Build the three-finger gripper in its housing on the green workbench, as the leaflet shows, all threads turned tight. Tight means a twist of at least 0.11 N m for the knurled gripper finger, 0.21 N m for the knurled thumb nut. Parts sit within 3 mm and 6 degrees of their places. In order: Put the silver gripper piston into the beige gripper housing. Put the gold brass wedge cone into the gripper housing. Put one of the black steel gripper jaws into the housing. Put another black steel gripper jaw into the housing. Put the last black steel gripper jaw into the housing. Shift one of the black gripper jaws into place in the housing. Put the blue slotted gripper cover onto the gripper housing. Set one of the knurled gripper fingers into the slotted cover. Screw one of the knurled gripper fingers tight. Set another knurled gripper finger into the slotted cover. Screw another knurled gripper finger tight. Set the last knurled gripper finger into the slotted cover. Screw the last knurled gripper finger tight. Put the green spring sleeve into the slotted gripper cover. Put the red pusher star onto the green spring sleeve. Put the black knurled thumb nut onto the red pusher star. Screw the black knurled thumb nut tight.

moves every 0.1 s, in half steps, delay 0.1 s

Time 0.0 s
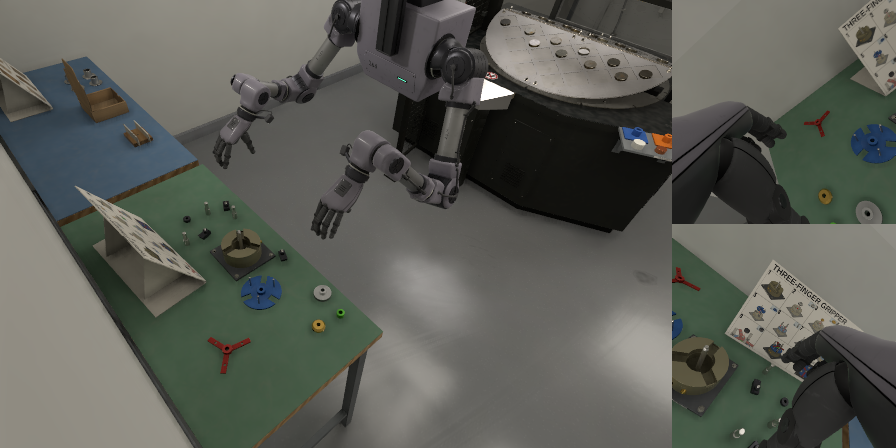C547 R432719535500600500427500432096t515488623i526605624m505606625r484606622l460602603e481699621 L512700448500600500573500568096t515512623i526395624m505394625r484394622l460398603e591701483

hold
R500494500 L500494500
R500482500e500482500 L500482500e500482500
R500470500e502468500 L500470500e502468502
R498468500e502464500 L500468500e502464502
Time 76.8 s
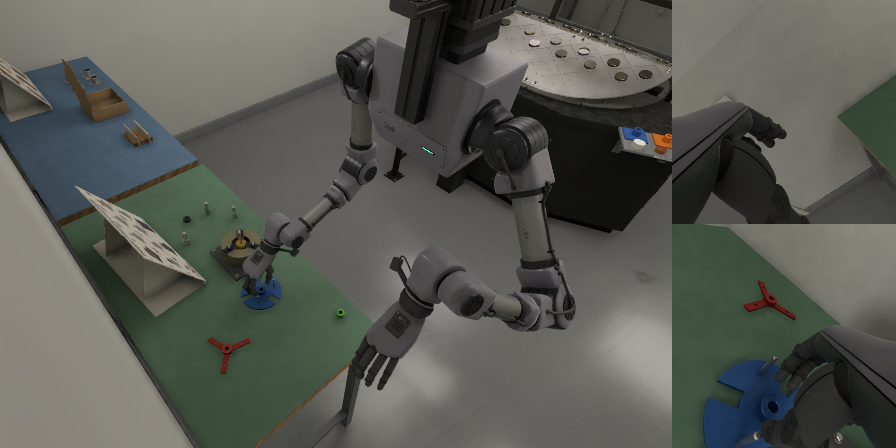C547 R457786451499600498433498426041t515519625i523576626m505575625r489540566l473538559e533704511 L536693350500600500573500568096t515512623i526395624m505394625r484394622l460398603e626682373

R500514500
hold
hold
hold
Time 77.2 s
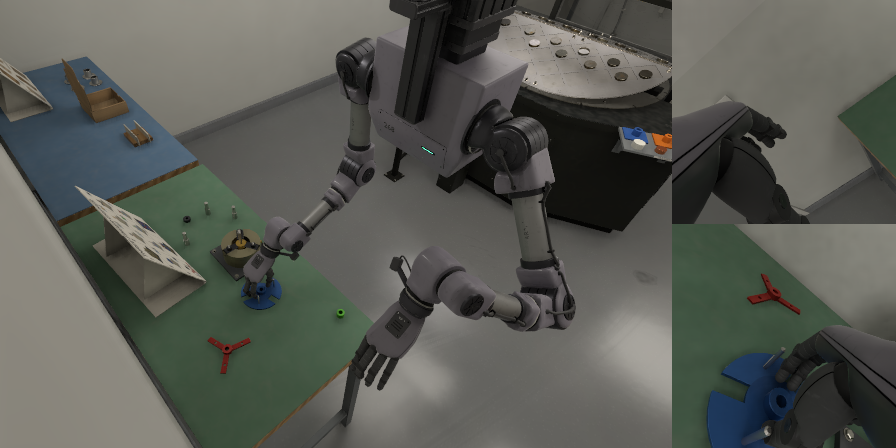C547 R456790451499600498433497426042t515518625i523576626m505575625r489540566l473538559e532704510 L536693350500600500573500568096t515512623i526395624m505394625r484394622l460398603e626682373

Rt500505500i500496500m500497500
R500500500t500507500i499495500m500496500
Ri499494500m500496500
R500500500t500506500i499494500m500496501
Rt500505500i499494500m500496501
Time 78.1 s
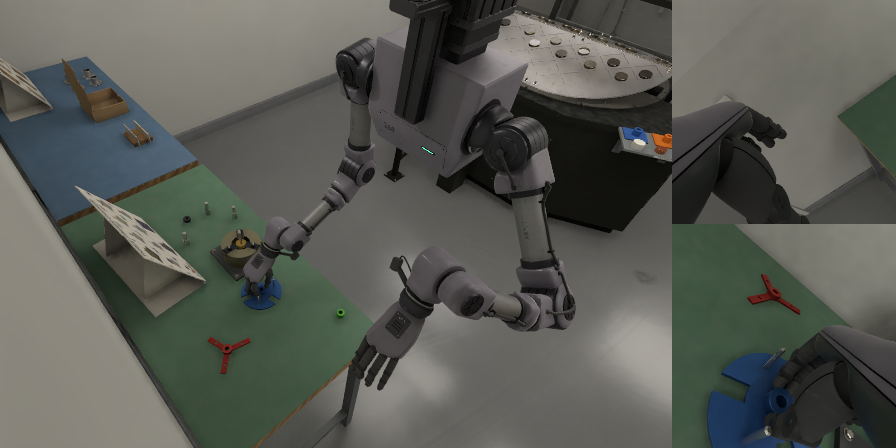C547 R456790451499600498433497426025t514525625i522565626m505565626r489540566l473538559e532704510 L536693350500600500573500568096t515512623i526395624m505394625r484394622l460398603e626682373

Rt502524494i499490497m500493497r500500498l500500498
Rt504534488i499485495m500488494r500500497
R500496500t503527492i499487496m500490496r500500497l500500497
R498476500t503525492i499486496r500500497
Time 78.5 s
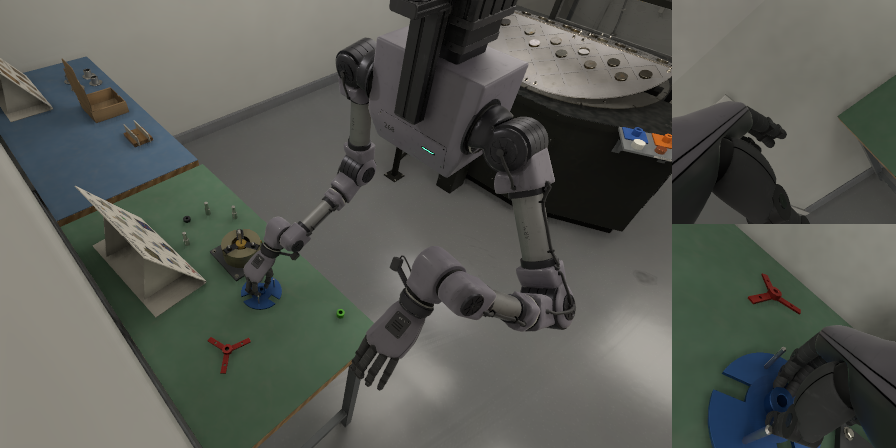C547 R457790451499600498433497426022t514528624i522565625m505565625r489540563l473538558e532704510 L536693350500600500573500568096t515512623i526395624m505394625r484394622l460398603e626682373

R498452500t503526491i499485495m500488495r500500497l500500498
R496434502t504530489i499484495m500487494l500500498
R497428506t504531488i499483494m500486494r500501497l500500498
R493422511500498500500t505534486i498481493m500485493l500501498
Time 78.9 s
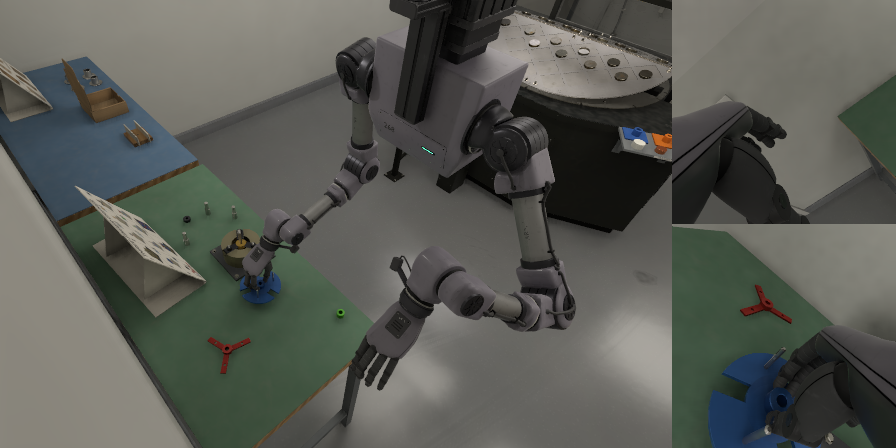C547 R456780452499600498433497426022t514528624i522565626m505565625r489540560l473538555e535704513 L536693350500600500573500568096t515512623i526395624m505394625r484394622l460398603e626682373

R488424517500496500500r500501497l500501498
R483426528500494500500l500501498
R477426542500492500500r500501498l500501498
R467436557500488498500
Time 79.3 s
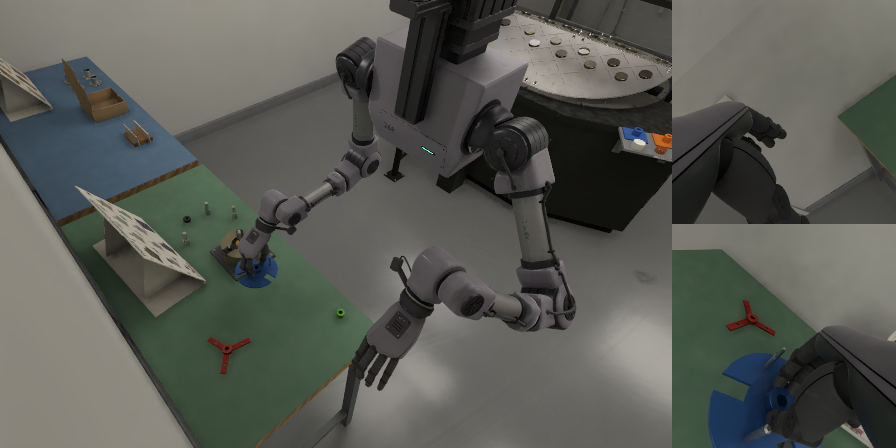C547 R454763457498600498435497424022t514528624i522565626m505565625r488542557l473539552e536703520 L536693350500600500573500568096t515512623i526395624m505394625r484394622l460398603e626682373

R458450572500486498500
R452468583500484500500
R449482593498482500500
R447488597498482498500
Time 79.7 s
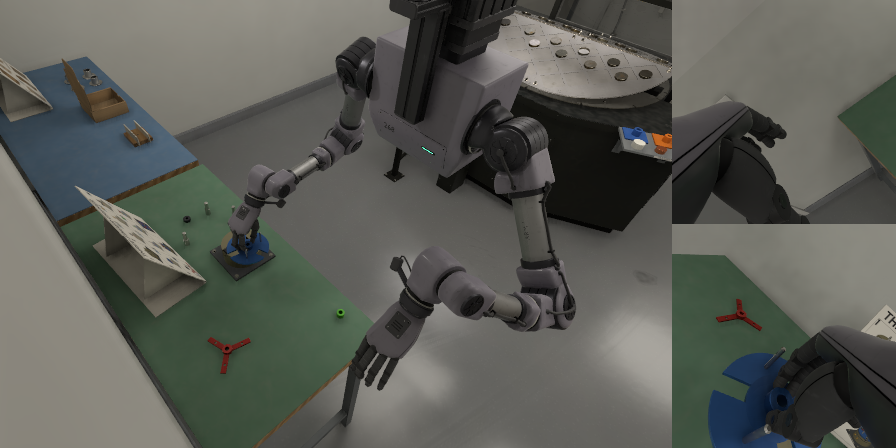C547 R445754473499600497444497417022t514528624i522565626m505565625r488542556l472539551e523698542 L536693350500600500573500568096t515512623i526395624m505394625r484394622l460398603e626682373

R447492593500484498500
R458504572500488500500
R473516545500492500500
R490514519
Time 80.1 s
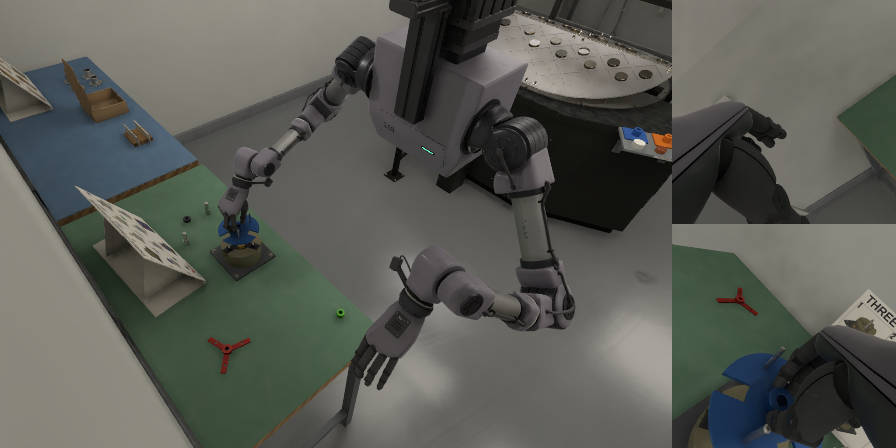C547 R435754490500600497454497411022t514528624i522565626m505565625r488542556l472539551e504681563 L535693350500600500573500568096t515512623i526395624m505394625r484394622l460398603e626682373

hold
hold
hold
R500508502500498500500
R502516502500498498500
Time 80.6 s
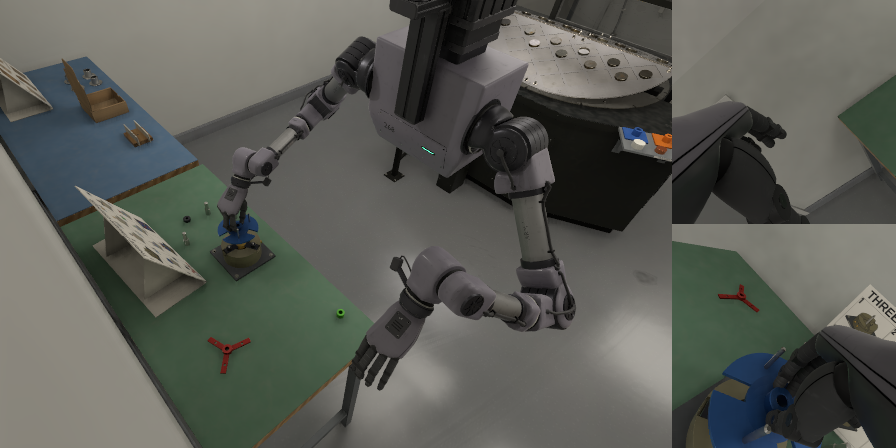C547 R435756491500600497454498411022t514528624i522565626m505565625r488542556l472539551e503680564 L536693350500600500573500568096t515512623i526395624m505394625r484394622l460398603e626682373

R502522500
R500526500
R500538500
R500546502
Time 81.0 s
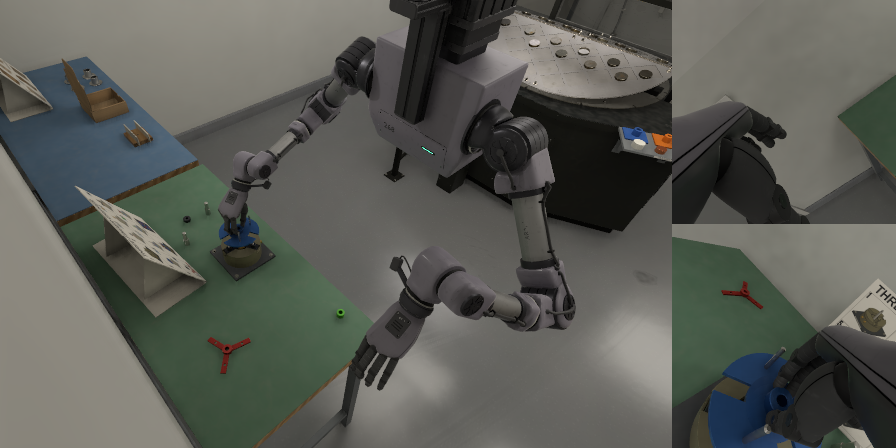C547 R435760492501600497455498411022t514528624i522565626m505565625r488542556l472539551e504683561 L536693350500600500573500568096t515512623i526395624m505394625r484394622l460398603e626682373

R500546500
R500536500
R500528500
R500522500
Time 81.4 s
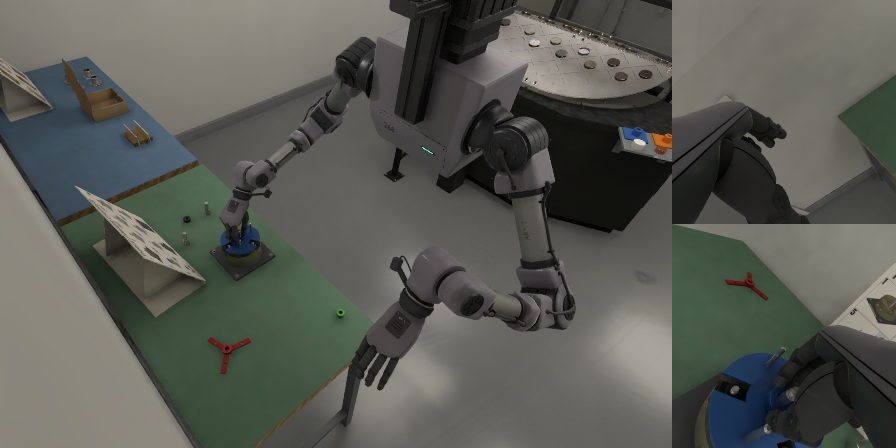C547 R435770492501600497455498411022t514528624i522565626m505565625r488542556l472539551e506688555 L536693350500600500573500568096t515512623i526395624m505394625r484394622l460398603e626682373

R500512500
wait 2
R500500500t503518495i499490497m500492497
Rt501500500i500499500m500499500
Rt500499500i500501500m500501500
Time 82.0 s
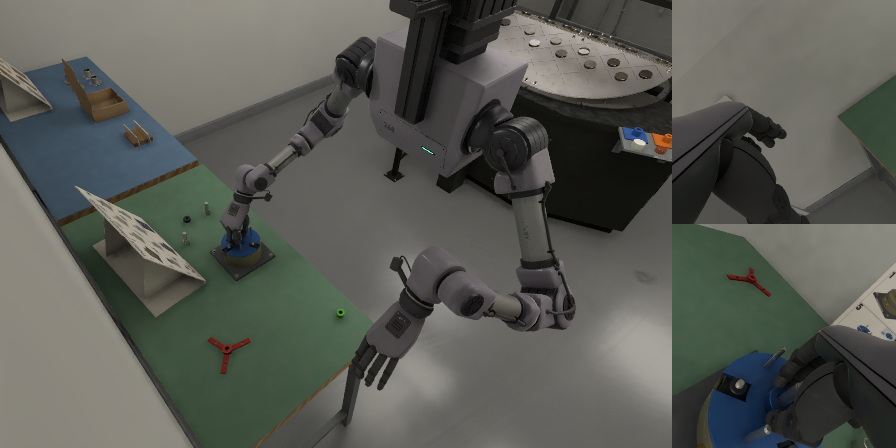C547 R435773492501600497455498411022t514528625i522565626m505565625r488542556l472539551e506690553 L536693350500600500573500568096t515512623i526395624m505394625r484394622l460398603e626682373

hold
Rt500500499i500501500m500501500
Ri500501500m500501500
Rt500496500i500505500m500505500
Rt500495500i501506499m500507499r500498505l500499504
Rt501496500i500504499m500504499r500497506
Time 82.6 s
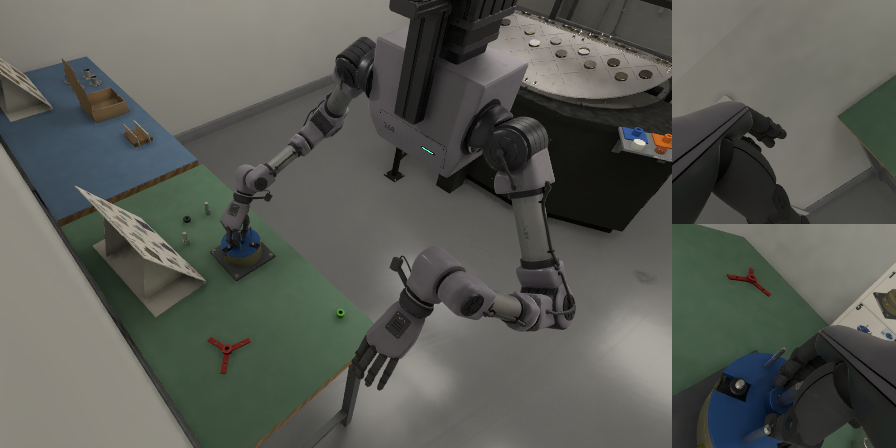C547 R435773492501600497455498411029t514525624i522568626m505569625r488542556l472539551e506690553 L536693350500600500573500568096t515512623i526395624m505394625r484394622l460398603e626682373

Rt501499500i500501500m500501500r500498506l500499505
R500488500m500498500r500500505l500499504
R500466500t500501500l500499504
R500446502m500499500r500500503
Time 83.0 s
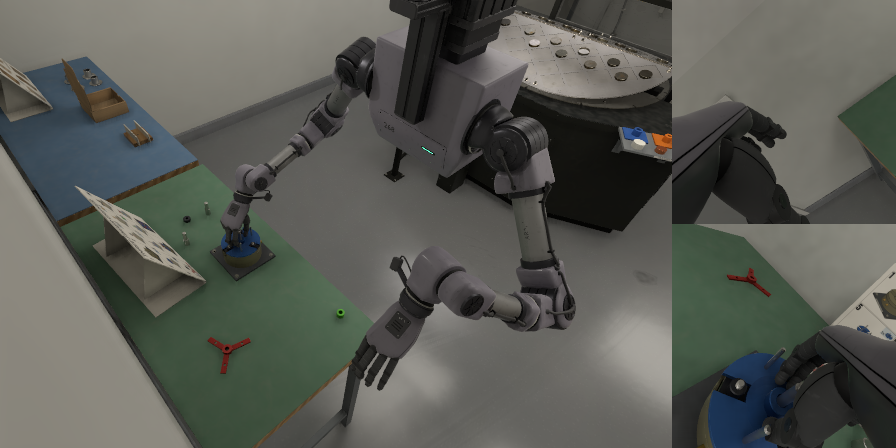C547 R435772492501600497455498411036t515521624i523572625m505572625r489540563l473538557e506689553 L536693350500600500573500568096t515512623i526395624m505394625r484394622l460398603e626682373

R500436502
R503436508498492500500r500500501
R507440523498478500500
R513464544500458500500
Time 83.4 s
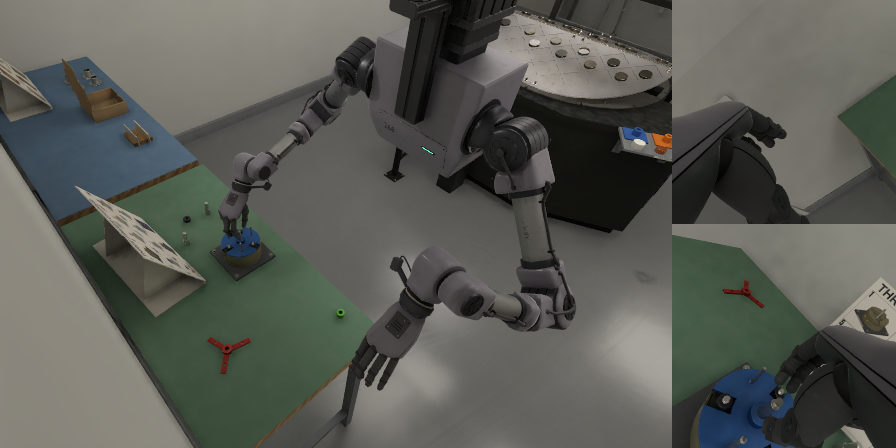C547 R435759492501600497457498410035t515522624i523572626m505571625r489540566l473537559e503681563 L536693349500600500573500568096t515512623i526395624m505394625r484394622l460398603e626682373

R523502565500440500500
R528526576500428500500
R527532580500424500500
R527532580498422500500
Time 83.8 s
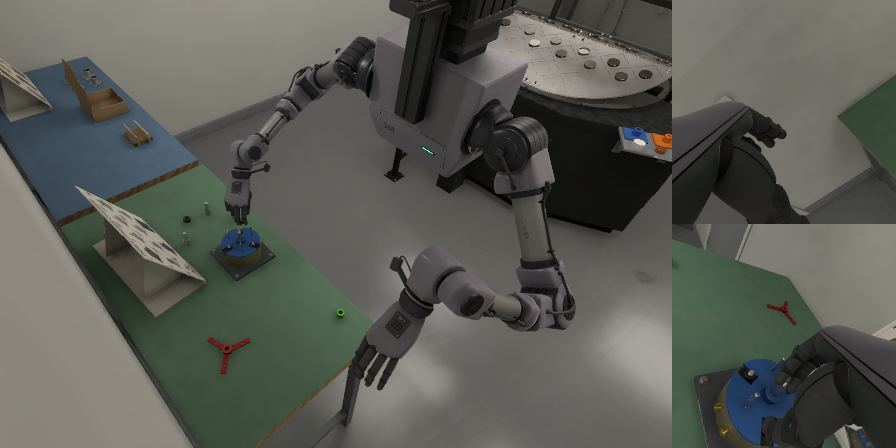C547 R440758505501600498496498400035t515522624i523572626m505571625r489540566l473537559e492666572 L536693350500600500573500568096t515512623i526395624m505394625r484394622l460398603e626682373

R529534580498422500500
R529536580498422500500
R529536580498422498500
R526538569500432498500
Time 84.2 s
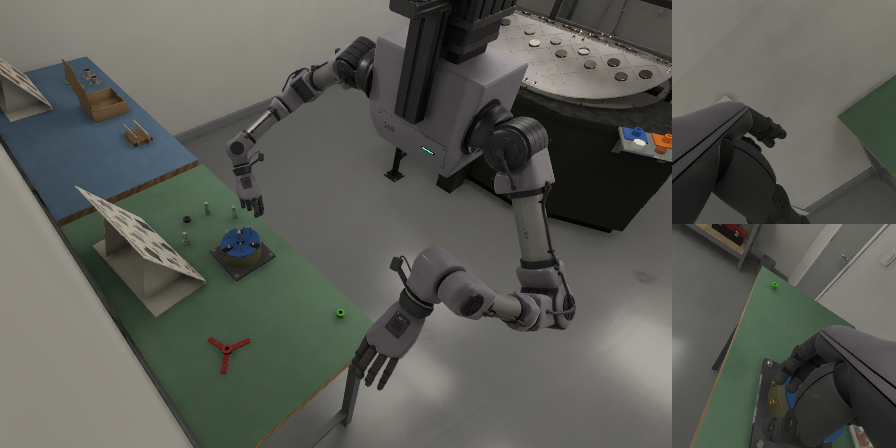C547 R446765522501600498551497414035t515522624i523572626m505571625r489540566l473537559e488668568 L536693350500600500573500568096t515512623i526395624m505394625r484394622l460398603e626682373

R519540548500452500500
R513534528500472500500
R505518511502488498500
hold
